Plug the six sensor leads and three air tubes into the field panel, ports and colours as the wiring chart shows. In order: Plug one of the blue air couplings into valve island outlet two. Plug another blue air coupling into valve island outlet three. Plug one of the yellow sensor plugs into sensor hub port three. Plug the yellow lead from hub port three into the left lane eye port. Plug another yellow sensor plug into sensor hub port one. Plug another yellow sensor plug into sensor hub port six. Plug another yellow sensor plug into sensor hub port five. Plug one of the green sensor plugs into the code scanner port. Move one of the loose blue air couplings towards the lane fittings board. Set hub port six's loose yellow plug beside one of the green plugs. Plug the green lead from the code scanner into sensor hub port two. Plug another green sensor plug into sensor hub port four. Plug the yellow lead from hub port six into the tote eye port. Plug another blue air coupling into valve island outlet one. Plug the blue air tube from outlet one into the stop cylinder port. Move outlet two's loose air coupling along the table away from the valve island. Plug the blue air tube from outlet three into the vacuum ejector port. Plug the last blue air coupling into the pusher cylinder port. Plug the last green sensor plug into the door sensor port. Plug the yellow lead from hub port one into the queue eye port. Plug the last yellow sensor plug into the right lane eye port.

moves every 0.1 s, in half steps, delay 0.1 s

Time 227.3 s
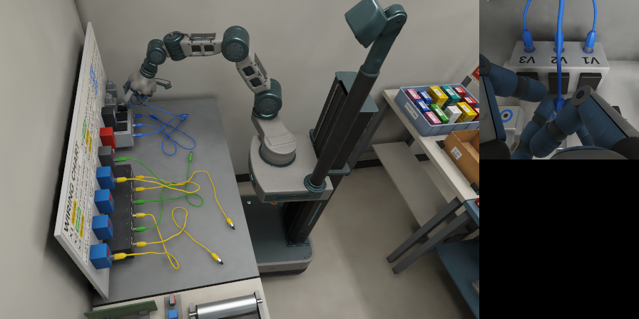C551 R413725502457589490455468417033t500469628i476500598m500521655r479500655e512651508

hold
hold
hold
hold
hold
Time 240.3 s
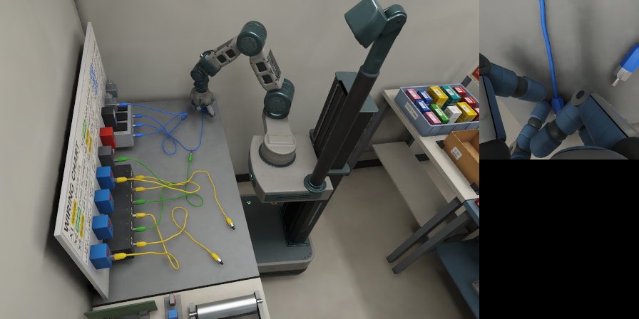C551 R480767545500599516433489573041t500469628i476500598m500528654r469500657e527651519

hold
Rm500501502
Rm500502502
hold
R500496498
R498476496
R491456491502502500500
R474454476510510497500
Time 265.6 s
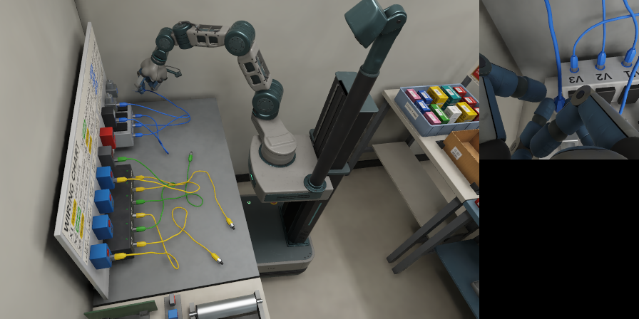C551 R420725526460591494443470423034t500469628i476500598m500521655r480500654e515650516

R449496490502486506500
R463498493500494504500
R480500495500498502500
hold
R498500500
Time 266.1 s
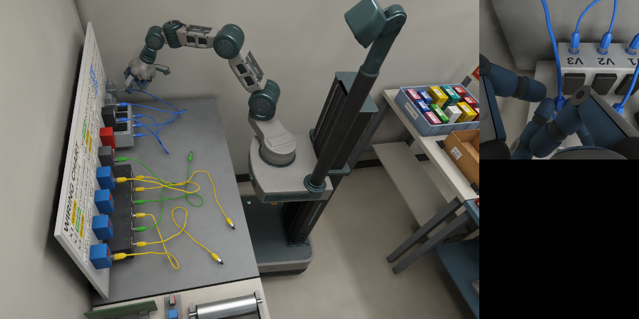C551 R409724524457590490454469417034t500469628i476500598m500521655r480500654e506654517

hold
hold
hold
hold
hold
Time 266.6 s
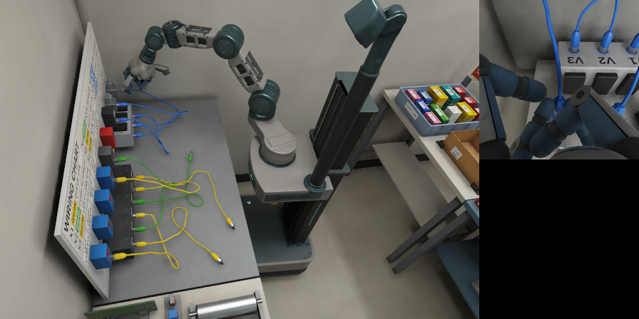C551 R409724524457590490454469417034t500469628i476500598m500521655r480500654e506655517

hold
hold
R496498500
R494498498
R492500499500498498500
R492500499
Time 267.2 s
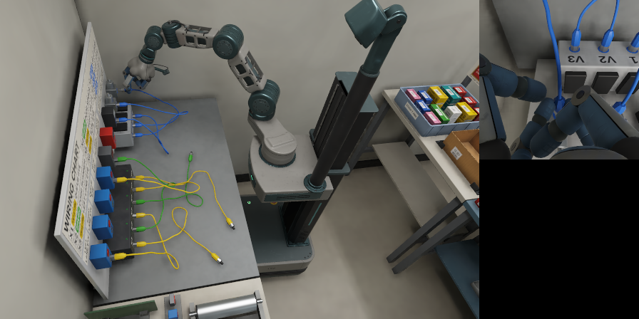C551 R408724524457590490454469417034t500469628i476500598m500521655r480500654e505655517

R492500499500500500500
R494500498
hold
hold
hold
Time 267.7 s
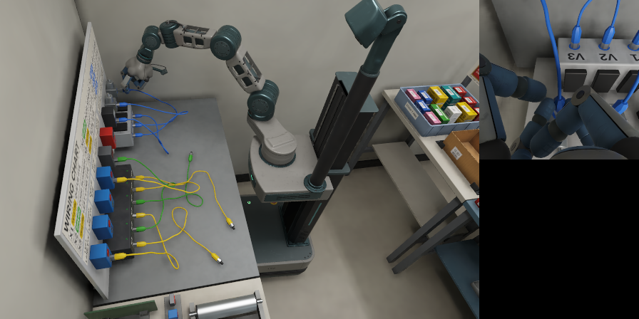C551 R406724523457590490455469416034t500469628i476500598m500521655r480500654e503656517

R494500498
R488502497
R486502495
R486500495
R486500497
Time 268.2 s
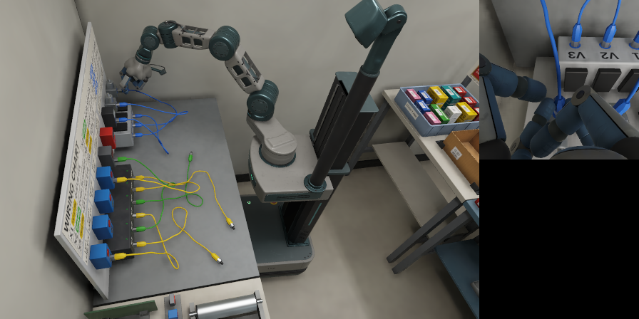C551 R405725523458590490455469416033t500469628i476500598m500521655r480500654e502657516

R484500495
R479502493
R479500493
R482502495
hold
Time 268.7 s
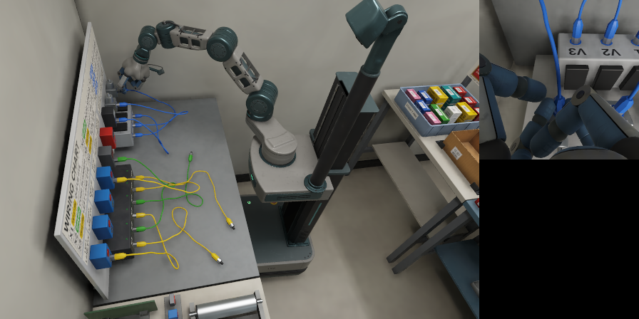C551 R403724523458590490454469416033t500469628i476500598m500521654r480500654e500658516

R494500496
R500500498
R500500498
hold
hold
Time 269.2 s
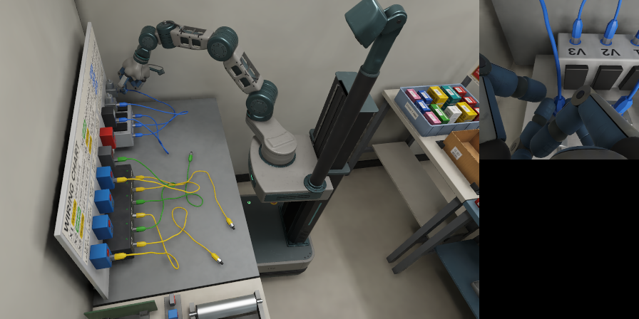C551 R403724523457590490455469416033t500469628i476500598m500521655r480500654e501657516

Rm500505499r495500499
hold
Rm500505499r495500499
Rm500505499r495500499
Rm500507500r494500499
Rm500505502r494500502
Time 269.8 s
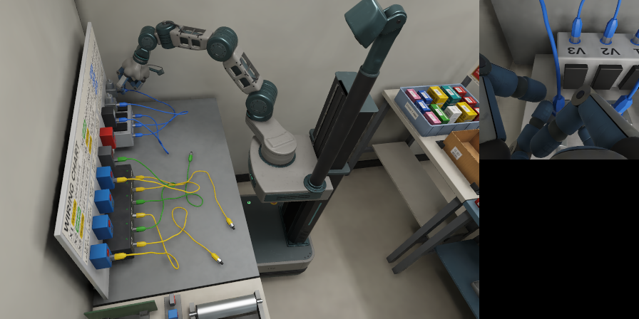C551 R403724522457590490455469416039t500469628i476500598m500527653r474500653e501657516

Rm500501502r498500503
Rm500498502r501500502
Rm500499502r501500502
Rr500500502
Rr499500502
hold
R504498500m500500501
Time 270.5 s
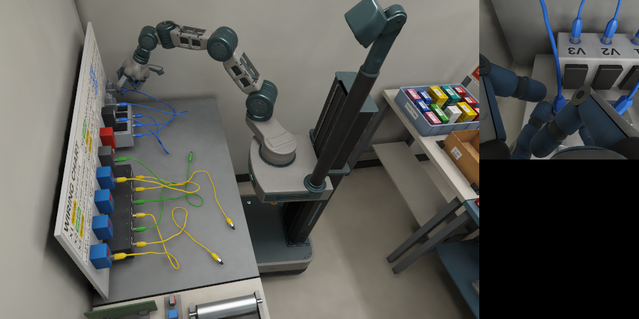C551 R403724522457590490455469416043t500469628i476500598m500530657r470500657e501657516

R520484493500504498500
R539468483498512496500
R562468468497522492500
R579478452497534488500e570460467
R586492438497544486500
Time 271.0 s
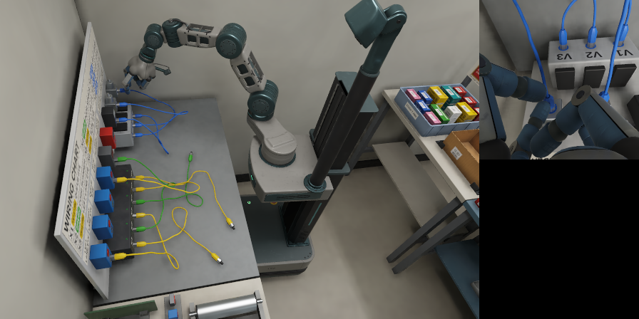C551 R413719518460591494444470423043t500469628i476500598m500530658r470500657e508651513

R590504434497552486500
R589512430497556486500
R587514428499556486500
R585516428499558488500
R583520428501558490500
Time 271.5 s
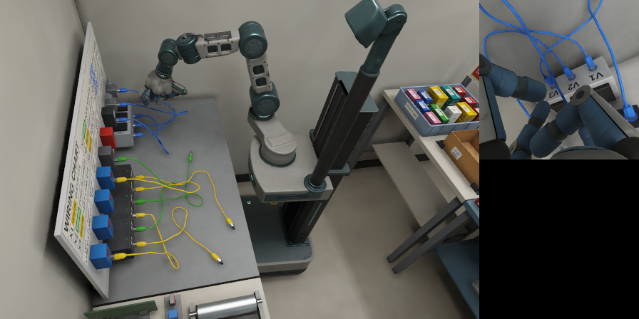C551 R437721500470595508411476461043t500469628i476500598m500530658r470500657e525643502

R581524430503558492500
R577530428506558494500
R573538429506560496500
R569544427506560498500
R565548429508558497500
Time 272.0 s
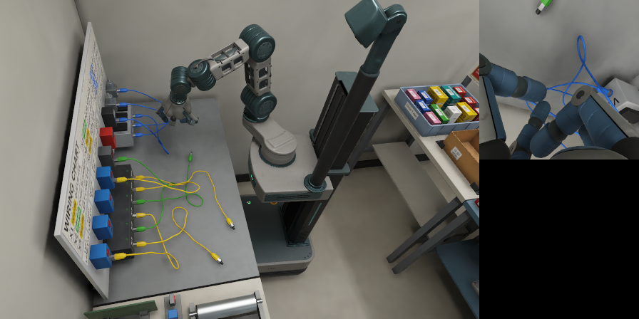C551 R461730480484595526404479518043t500469628i476500598m500530658r470500657e528641492

R559556430510556499500
R548568435512554501500e459524433
R536578439510552503500
R523578452508544505500
R512570465508534505500
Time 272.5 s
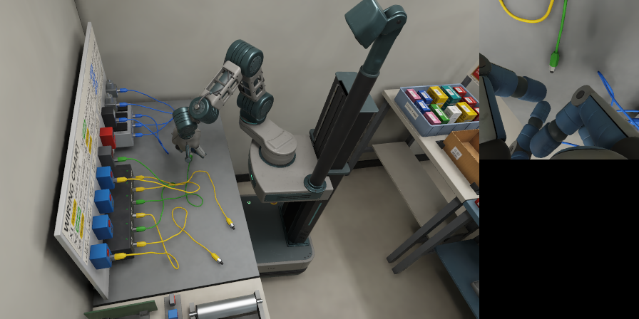C551 R472746465497592539422474556043t500469628i476500598m500530658r470500657e519646478

R504548478504522504500
R501524490500512502500
R500508498
hold
hold
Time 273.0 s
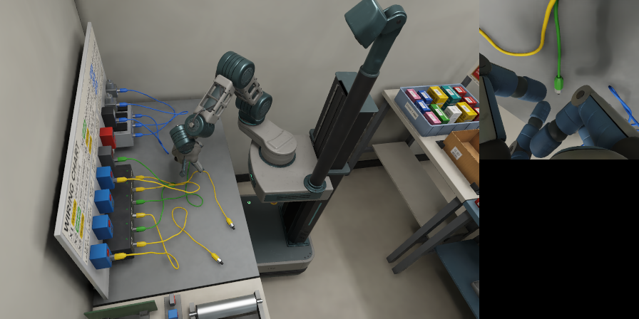C551 R473755460501591542431470566043t500469628i476500598m500530658r470500657e513651469

hold
R500518506500500498500
R501536514
R501548518500502500500
R501548516500502500500
R501538510
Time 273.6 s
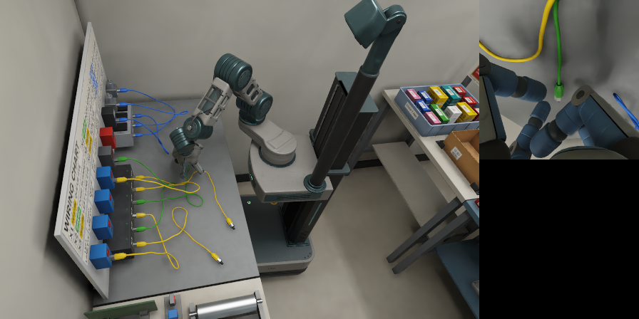C551 R473762463502591542431470566043t500469628i476500598m500530658r470500657e510653468

R500524504
R500514504
R500508502
hold
hold
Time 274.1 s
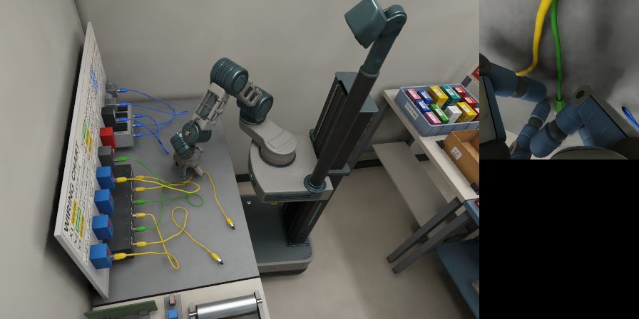C551 R473768465502591542432470567043t500469628i476500598m500530658r470500657e508656466

hold
Rm500495501r505500501
Rm500488495r512500495
Rm500488495r512500495
Rm500488495r512500495
Rm500488494r512500494
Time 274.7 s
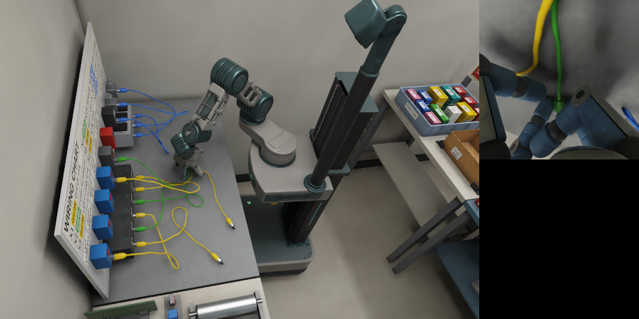C551 R474769464502591542432470567035t500469628i476500598m500522655r478500655e508656466

hold
hold
hold
hold
R504480504500498500500
R507460510498494498500
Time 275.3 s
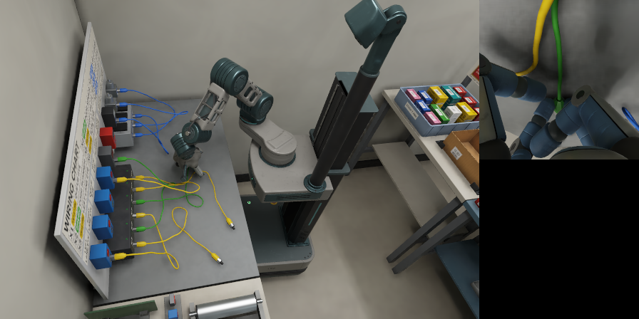C551 R474769464502591542432470567033t500469628i476500598m500521655r479500654e508656466

R505450514496488498500
R503450518496482498500
R499452516494476496500
R493454515494470494500
R485456509494466496500
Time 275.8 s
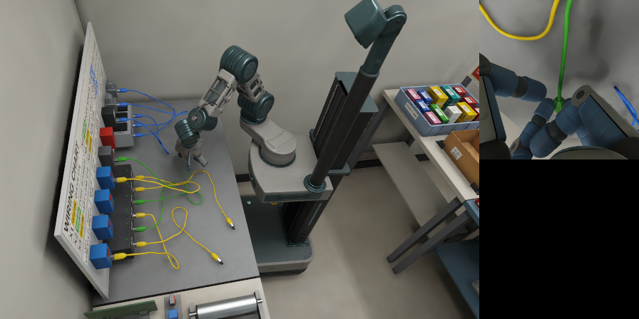C551 R474756468498592538422474558033t500469628i476500598m500521655r479500654e516648475

R478460502492464497500
R474466494492464497500
R469472488494464498500
R467474484494462498500
R467474486494462498500
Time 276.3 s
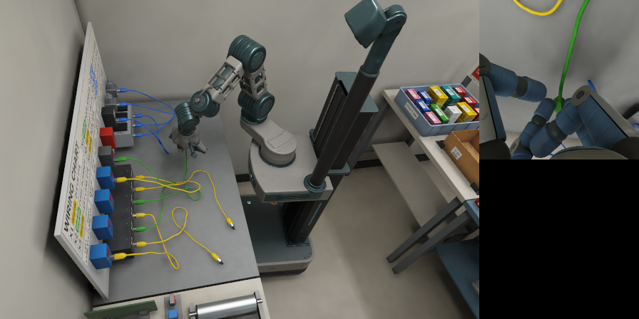C551 R468746467489595529407480530033t500469628i476500598m500521655r479500654e521644483

R469474488496464500500
R469474486496464502500
R467474484496462502500
R465476486496462502500
R465478488498462504500
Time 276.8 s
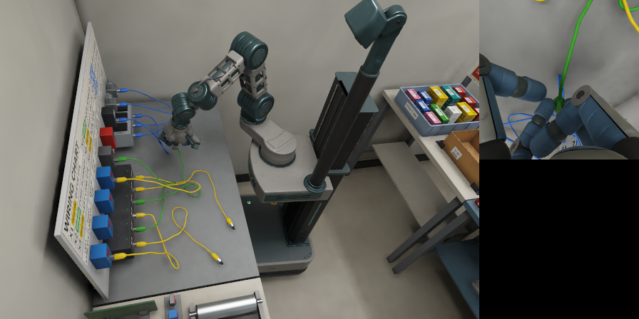C551 R458739463480596519402481493033t500469628i476500598m500521655r479500654e523643486

R465476488498462504500
R465476486498464504500
R465476488498464506500
R465478488498462506500
R465478488500462506500
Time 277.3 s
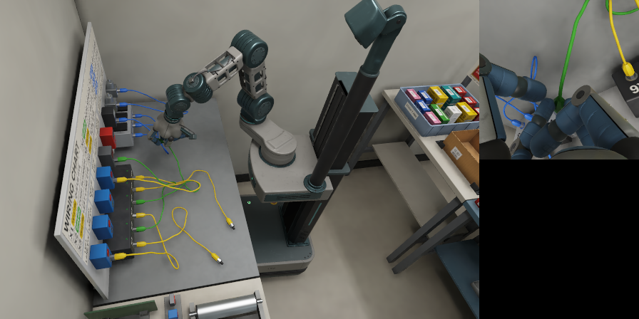C551 R449733459472595510410477463033t500469628i476500598m500521655r479500654e523642488

R463478489501464508500
R463480487501464508500
R461480489501464510500
R459482489503464510500
R457484491503466510500
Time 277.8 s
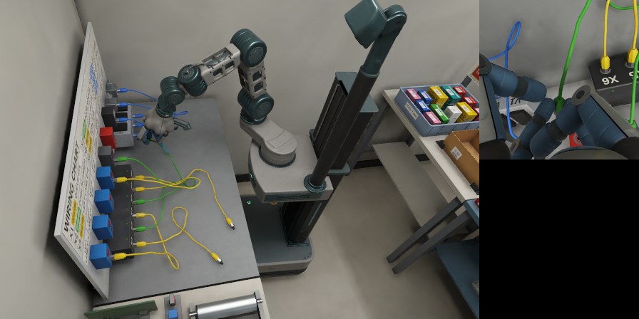C551 R439727456464593499430472434033t500469628i476500598m500521655r479500654e522642489

R455488491503470510500
R455494493503476508500
R455496491500482506500
R465498492500490504500
R480500495e486514499
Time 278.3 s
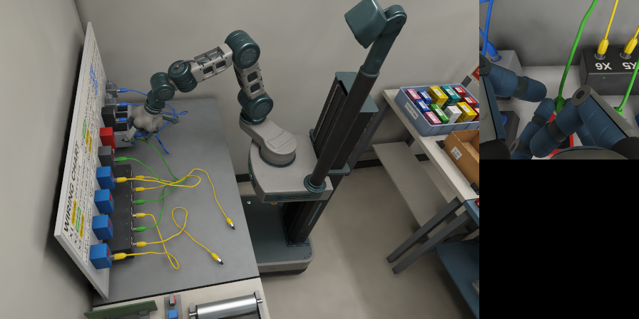C551 R426724453458591491452470418033t500469628i476500598m500521655r479500654e515644488

R492500499500498502500e494510502
hold
hold
hold
hold
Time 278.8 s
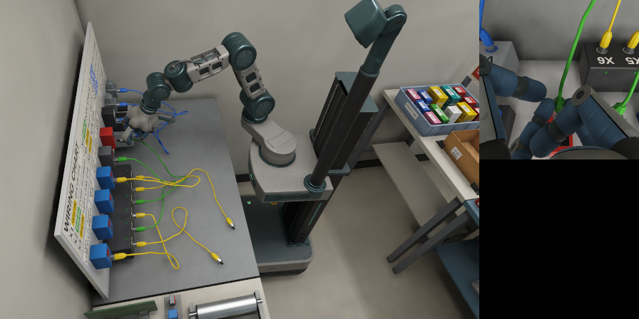C551 R424724453458590491453470417033t500469628i476500598m500521655r479500654e514646488

R496500498500500498500
R492500497500498498500
R492500497500498498500
R494498498
R492498501
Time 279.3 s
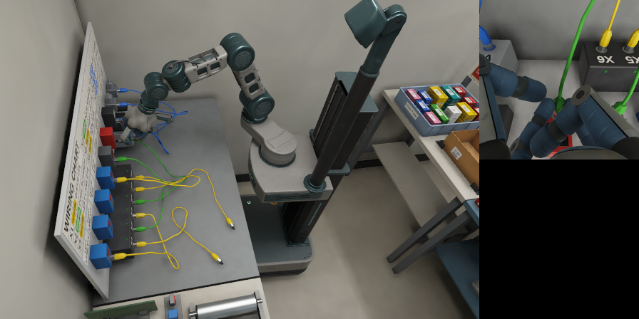C551 R423725452459591490454470416033t500469628i476500598m500521655r479500654e513646487

R492500501
hold
hold
R494500498
R488500497
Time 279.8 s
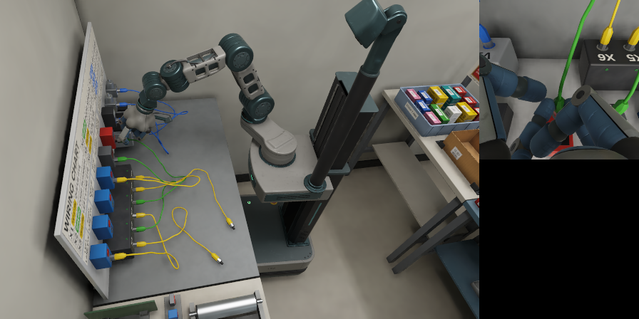C551 R421724452459591490454470417033t500469628i476500598m500521654r480500654e511646487

R486502497
R486502497
R486500497
R484500495
R482502495
